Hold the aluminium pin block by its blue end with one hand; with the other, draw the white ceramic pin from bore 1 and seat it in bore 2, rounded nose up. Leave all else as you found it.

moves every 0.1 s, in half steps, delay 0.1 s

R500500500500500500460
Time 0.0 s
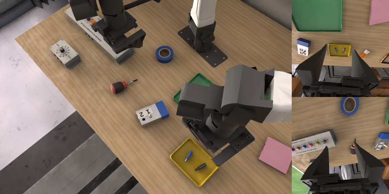C563 R483648373501600500559499419075 L543648298501600500559499419075

R500502496501504498460 L497502503499500502500
R501502487501512494460 L490504509497502507500
R501506472501522487475 L480510515493502512500
R499510456501532483500 L472516525489504519500
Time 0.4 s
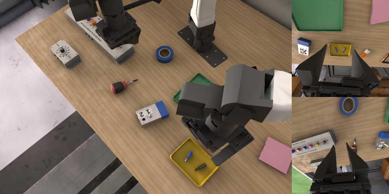C563 R483649372503600500556498417026 L542649298499600499558500419075

R500512445501538478500 L468520530487506520500
R501512442501542478500 L465522531486506522500
R501512442501542477500 L465522531486506522500
R503510442500542476500 L462526532486504522500
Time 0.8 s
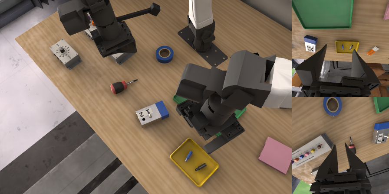C563 R484651364515599499535494407026 L536651303485599493556502417075

R504512441500544476500 L462526532484504522500
R504512441500544476500 L462528532484506522500
R504512441501544477500 L465528531484506522500
R504512441502542475500 L465528531484506522500
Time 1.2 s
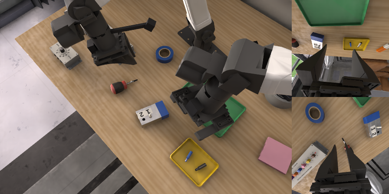C563 R484653355528596493510490401026 L529653308471595486552503415075

R504512441502542475500 L465530531484504522500
R502512440500542474500 L462530532484504522500
R500512439500544476500 L462530532486504522500
R501512437500544476500 L462528534486506522500
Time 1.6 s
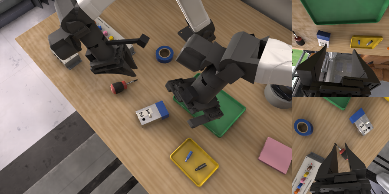C563 R485655345538591486483492402026 L523656314457588479549503413075

R503512438501544477500 L463528534484506522500
R502514435501544477500 L464530533484506522500
R500514435501544477500 L464530533484506522500
R501516437500542474500 L462528532483506523500
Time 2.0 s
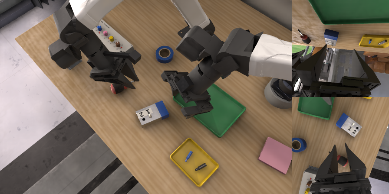C563 R485656335545586475458496409026 L516659319445579475546504411075

R502516444500538476500 L468526530485506520500
R504516456501532478500 L476526525487506516500
R503512468502522486500 L487524516490504509500
R503510482 L494520508
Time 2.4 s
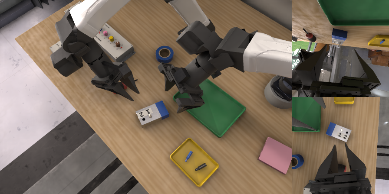C563 R485658327548580465439502421026 L511660324435570472543504410075

hold
R504508495500502496500 L499514502
hold
hold
R510506491499500497500 L492516499
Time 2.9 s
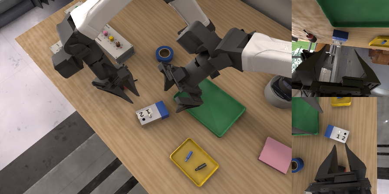C563 R485658326548580464437503422026 L510661325434569471543503410075

R520506485498500499500 L481520494499500502500
R533508475 L471530492
R545512465497502501500 L462540488
R547512461 L466552483496500498500
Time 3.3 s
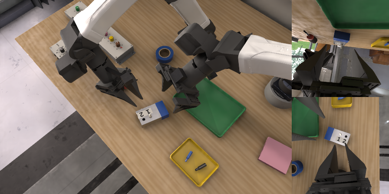C563 R488660323549579464437504422026 L507663324433569471543504410075

R544514464 L477560482495502496500
R532514472 L486554487
R522512483498500499500 L492542492499502497500
R515506491 L496534494
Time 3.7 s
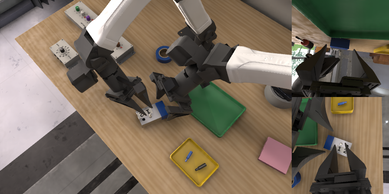C563 R494663318548580463437503423026 L504671322434569470543502410075

hold
R506498496
L504522495498500495460
L504522495498500495460
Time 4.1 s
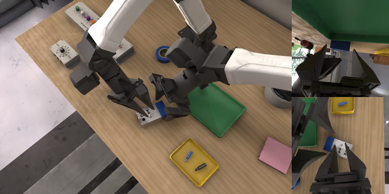C563 R495664318549580464437503422026 L503672322433568471542502409075

L502522494498500495460
L502518494497500497460
L502518494497500497490
L515538491497500488490
L536568487495504476490
L545580487493504471500
L546580485
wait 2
R503506493502496505500
R503516488506494511500
